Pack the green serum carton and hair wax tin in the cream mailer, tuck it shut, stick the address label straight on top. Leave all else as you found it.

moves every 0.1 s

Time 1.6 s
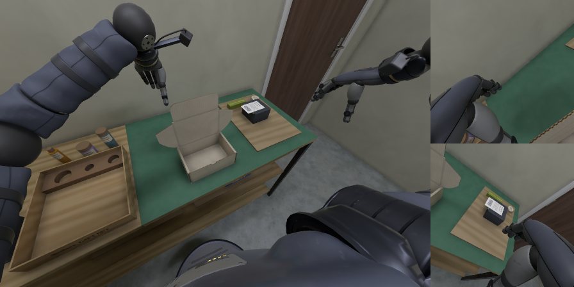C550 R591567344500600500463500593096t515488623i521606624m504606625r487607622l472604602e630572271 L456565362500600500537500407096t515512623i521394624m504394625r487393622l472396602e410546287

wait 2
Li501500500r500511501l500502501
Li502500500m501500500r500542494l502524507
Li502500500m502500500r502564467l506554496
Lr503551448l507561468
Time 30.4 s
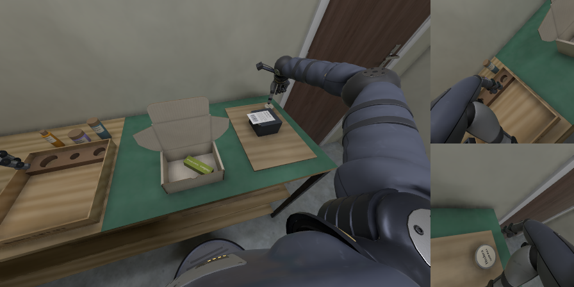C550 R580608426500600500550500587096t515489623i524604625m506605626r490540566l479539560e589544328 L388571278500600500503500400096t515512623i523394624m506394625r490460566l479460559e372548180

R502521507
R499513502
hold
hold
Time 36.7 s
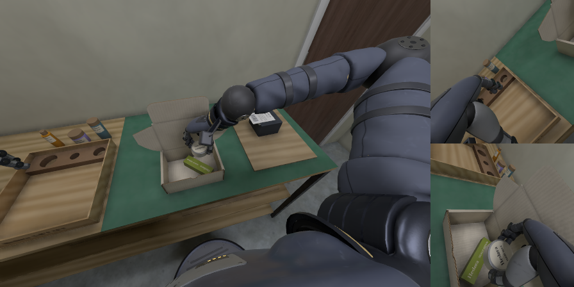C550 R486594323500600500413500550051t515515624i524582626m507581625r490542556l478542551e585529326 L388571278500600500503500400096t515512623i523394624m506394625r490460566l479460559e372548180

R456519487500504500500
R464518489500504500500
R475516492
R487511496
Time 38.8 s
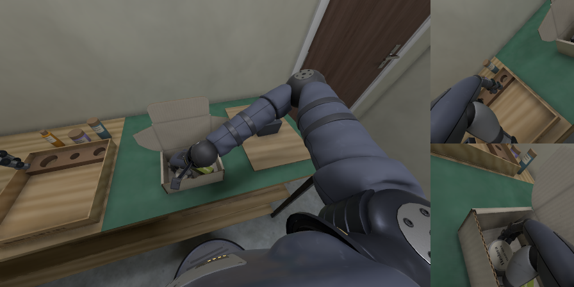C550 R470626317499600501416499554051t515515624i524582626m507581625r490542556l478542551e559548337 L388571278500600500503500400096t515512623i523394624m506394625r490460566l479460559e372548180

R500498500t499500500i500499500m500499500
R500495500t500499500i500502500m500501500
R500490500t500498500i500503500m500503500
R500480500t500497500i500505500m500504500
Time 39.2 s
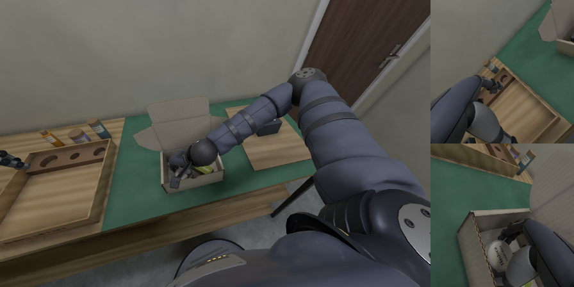C550 R470624317499600501416499554055t515513624i524583626m507583625r490542556l478542551e559547337 L388571278500600500503500400096t515512623i523394624m506394625r490460566l479460559e372548180

R500470500t500491500i500508500m500508500r500499502l500499501e503475497
R500463499t500489500i500508500m500508500r501497503l501497503e505469496
R499461499m500506500r500499506l501498505e503470494
R494460498501498499500
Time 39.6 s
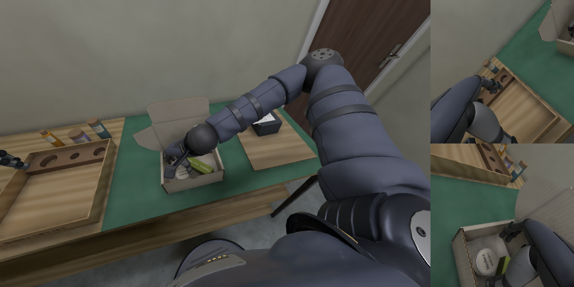C550 R469609317499600501416499554074t515503624i524592626m507592625r490540560l479539554e561535335 L388571278500600500503500400096t515512623i523394624m506394625r490460566l479460559e372548180

R488461497503496499500r500499503l500500502
R478464495506492499500r500500502l500500502
R470469493509491500500r500500502
R469482493509499503500r500501503e467486496
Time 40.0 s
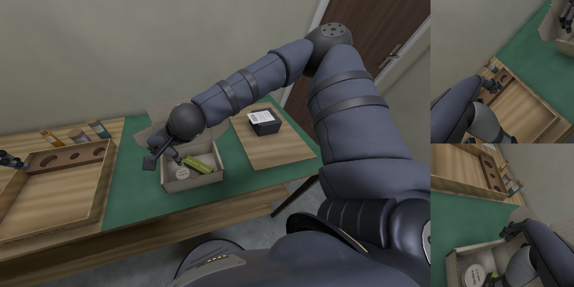C550 R461594316500600509411496545076t515501624i524593626m507592625r490540563l478539557e554525333 L388571278500600500503500400096t515512623i523394624m506394625r490460566l479460559e371548180

R471496493506508506500r500500502l500500502e463497498
R467508492498509503500r500500502e461506500
R463514489490505499500e460512499
R468513490489502497500l501500501e469513499
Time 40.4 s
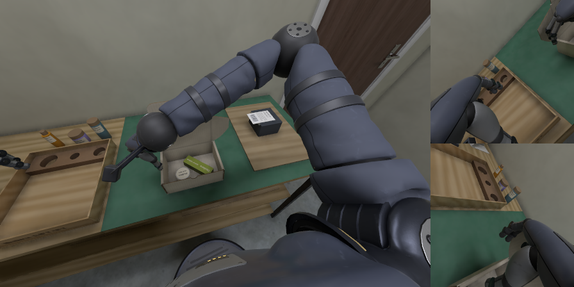C550 R446596312498600508416494554076t515501624i524593626m507592625r490540566l478539559e537526332 L388571278500600500503500400096t515512623i523394624m506394625r490460566l479460559e371548180

R478509493492500498500e479509498
R490505496
R498502498
hold
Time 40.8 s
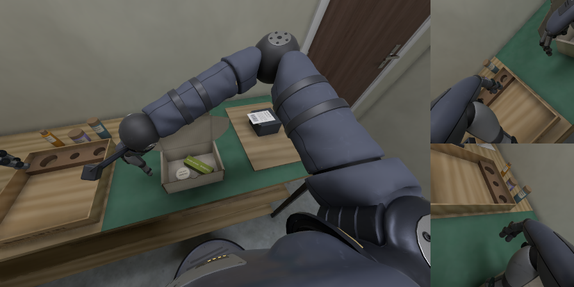C550 R441598310500600501416499554076t515501624i524593626m507592625r490540566l479539559e532528331 L388571278500600500503500400096t515512623i523394624m506394625r490460566l479460559e372548180

hold
R500499501
R500497500e500497500 L500497500e500497500
R500492500e500492500 L500492500e500492500
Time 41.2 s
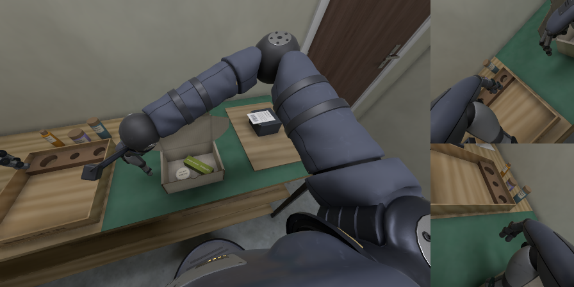C550 R441598310500600501416499554076t515501624i524593626m507592625r490540566l479539559e532528331 L388571278500600500503500400096t515512623i523394624m506394625r490460566l479460559e372548180

R501486500e500486500 L501486500e500486499
R501481500e500481500 L501481499e500481499
R500476500e500478500 L500477500e500479500
R500473500e501476499 L500473500e499479502
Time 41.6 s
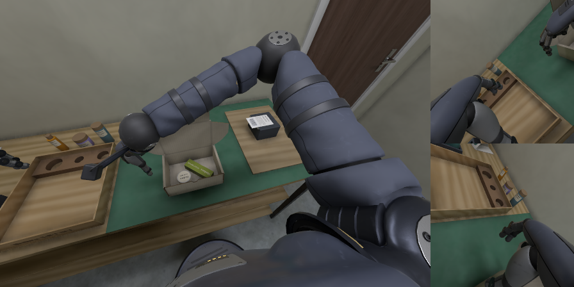C550 R441597310499600501416499554076t515501624i524593626m507592625r490540566l479539559e532527331 L388570278500600500503500400096t515512623i523394624m506394625r490460566l479460559e371547181

R500475500e501478499 L500475500e499481502
R500480500e500481500 L500480500e500482501
R500481500e500481500 L500481500e500481500
R500482500e500481500 L500481500e500481500
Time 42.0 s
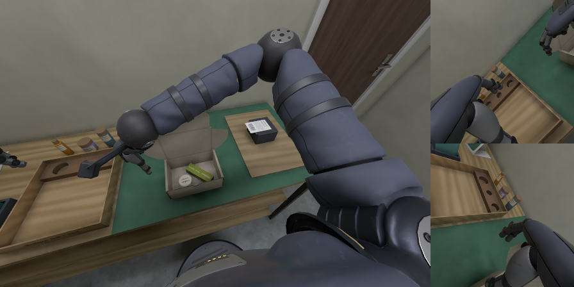C550 R441596310499600501416499554076t515501624i524593626m507592625r490540566l479539559e532527331 L388569278500600500503500400096t515512623i523394624m506394625r490460566l479460559e371548181

R501482500e500482500 L500482500e500481500
R501482500e500482500 L501481500e500481499
R500482500e500482500 L501481500e500481499
R500482500e499482500 L500482500e500482500
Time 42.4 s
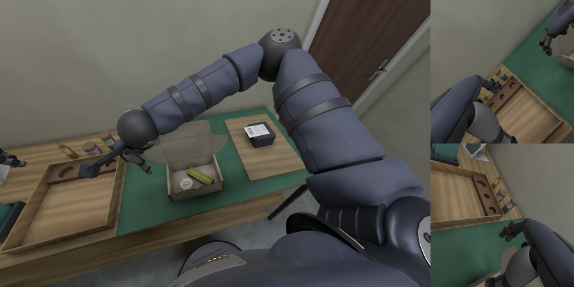C550 R441596310499600501416499554076t515501624i524593626m507592625r490540566l479539559e532527331 L388569278500600500503500400096t515512623i523394624m506394625r490460566l479460559e371548181

R500482499e499481500 L500482500e500481499
R500480499e500480500 L500480500e500480500
R500481500e500481500 L500481500e500481499
R501481500e500481500 L500481500e500481500
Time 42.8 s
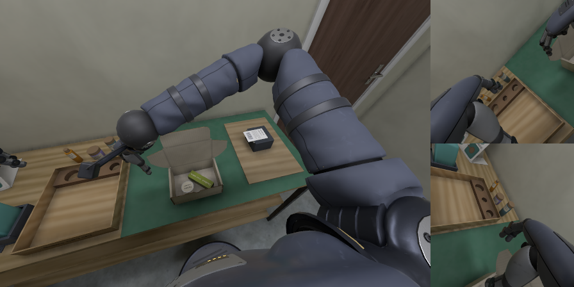C550 R441596310499600501416499554076t515501624i524593626m507592625r490540566l479539559e532527331 L388569278500600500503500400096t515512623i523394624m506394625r490460566l479460559e371548181

R501480500e500480500 L501480500e500481500
R500479500e500480500 L501479500e500480500
R500480500e500481500 L500481500e500480500
R500482500e500482500 L500482500e500481499
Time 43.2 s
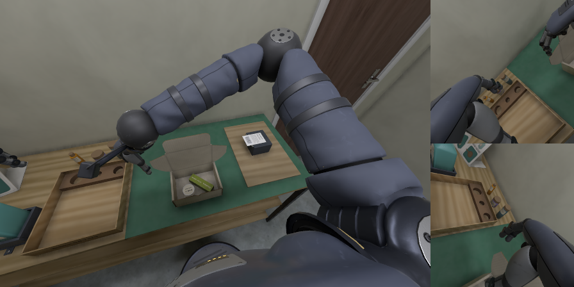C550 R441596310499600501416499554076t515501624i524593626m507592625r490540566l479539559e532527331 L388569278500600500503500400096t515512623i523394624m506394625r490460566l479460559e371548181

R500483500e500482500 L500482500e500482499
R500484500e499483501 L500484500e501482499
R500488500e499485501 L500489500e501482497
R501495500 L501494500e501489497
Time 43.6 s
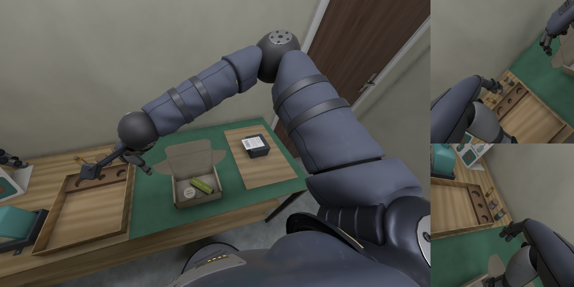C550 R441598310499600501416499554076t515501624i524593626m507592625r490540566l479539559e532528331 L388571279500600500503500400096t515512623i523394624m506394625r490460566l479460559e372548180

hold
hold
hold
hold
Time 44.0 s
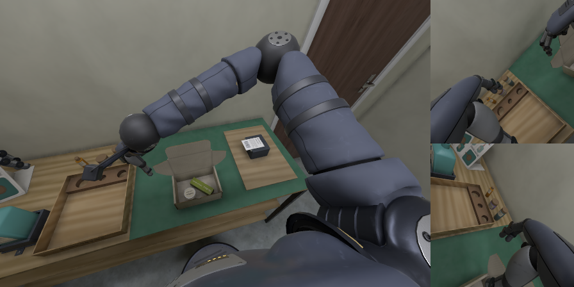C550 R441598310500600501416499554076t515501624i524593626m507592625r490540566l479539559e532528331 L388571278500600500503500400096t515512623i523394624m506394625r490460566l479460559e372548180

R500499500
B495500507
B485500521
L500499497 B476499535
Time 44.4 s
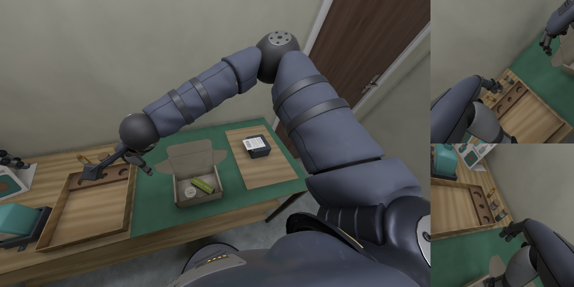C550 R441599309499600500416500554076t515501624i524593626m507592625r490540566l479539559e532528329 L388571278500600499503499400096t515512623i523394624m506394625r490460566l479460559e372548178

R500497493 L500498492 B474499538
B482499527
hold
R501502509 L501502510
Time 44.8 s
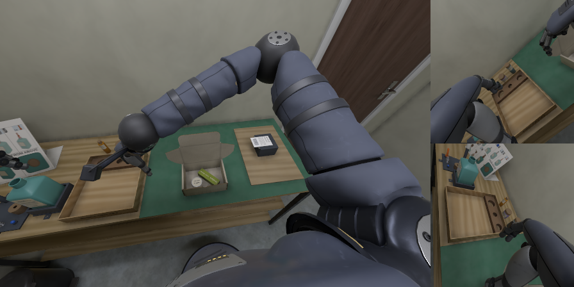C549 R440597310499600502416498554076t515501624i524593626m507592625r490540566l479539559e532529335 L388571279500600501503501400096t515512623i523394624m506394625r490460566l479460559e372548184

hold
hold
hold
L500497490
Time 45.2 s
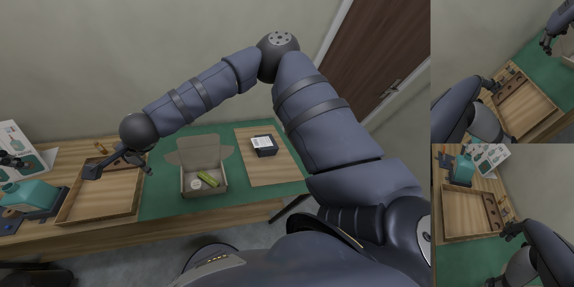C550 R441598309499600500416499554076t515501624i524593626m507592625r490540566l479539559e532528330 L388571278500600499503499400096t515512623i523394624m506394625r490460566l479460559e372548178

hold
hold
hold
hold
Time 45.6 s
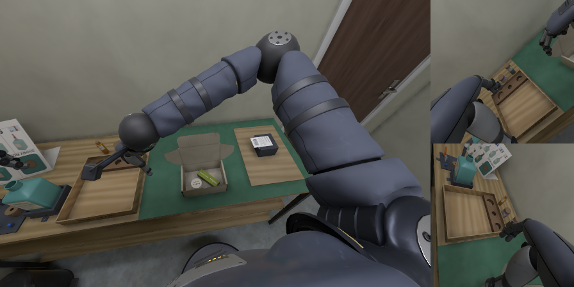C550 R441598310499600501416499554076t515501624i524593626m507592625r490540566l479539559e532528331 L388571278500600500503500400096t515512623i523394624m506394625r490460566l479460559e372548180

R507501503501497503500 L505503504501504500500t500493501i501508501m500508500
R515502505503494506500 L509506507503508499500t500488501m500512500
R525505511504490509500 L515511513504513499500t500492501i500507501m500512500
R531508517504488511500 L519514520504516499500t500494500i500505500m500505500
